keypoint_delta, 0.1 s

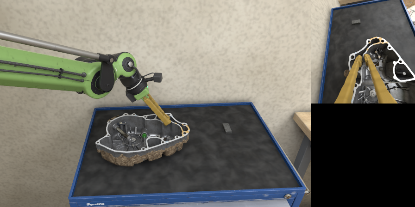R 21 545 728, 53 84 7, 13 0 -99, 6. Camera 630, -1 55 84, 100 2 0

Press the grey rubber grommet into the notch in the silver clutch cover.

R501502500497500514501500485
